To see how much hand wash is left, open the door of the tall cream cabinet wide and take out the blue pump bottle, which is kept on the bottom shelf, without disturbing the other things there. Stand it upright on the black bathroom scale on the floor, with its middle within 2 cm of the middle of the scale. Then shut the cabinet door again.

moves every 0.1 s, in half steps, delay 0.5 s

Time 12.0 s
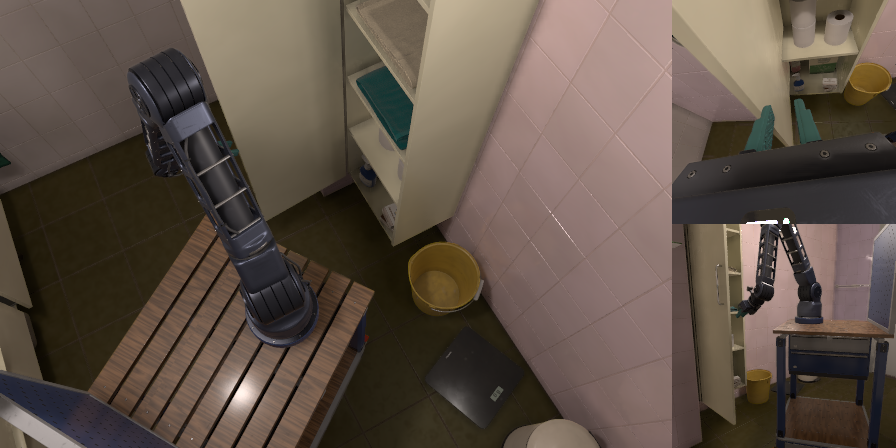C568 R419859454563558552565496424028e416707400

R594598551489488502500
R592600555491488503500
R590602555493488503500
R586606554495490503500
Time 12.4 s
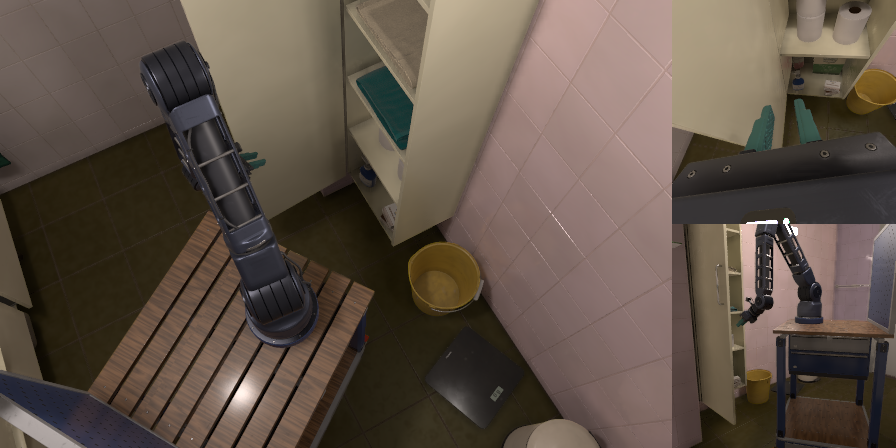C568 R436875457557561555574492433028e420715413

R584608552497492504500
R580612551497494504500
R579614549499494504500
R577616546501496504500e574616584
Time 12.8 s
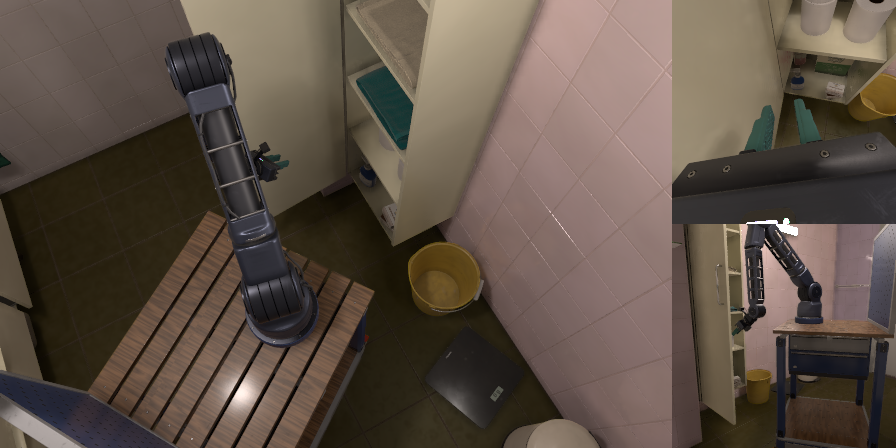C568 R450889465553565555578490438028e427727430

R573618544503496505500
R570620541505498505500
R566624538506500503500
R563626536508502503500
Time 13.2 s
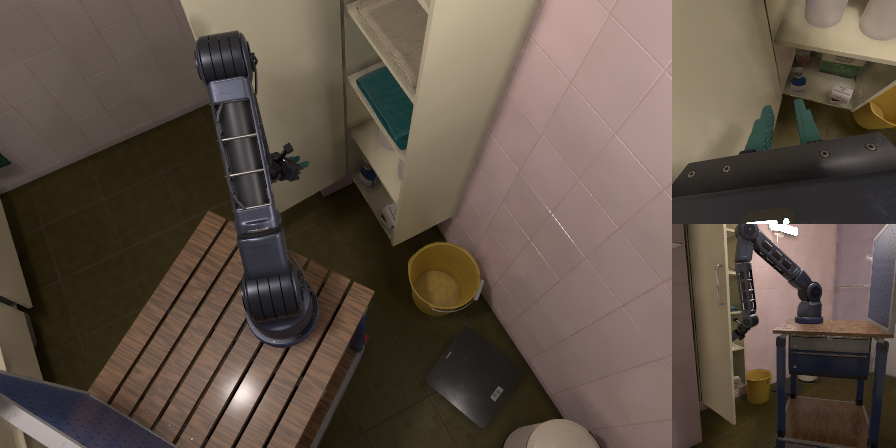C568 R463906473549567556580490441028e436744445

R559630535508502501500
R553632532508504501500
R547634531510504500500
R544634526510506500500
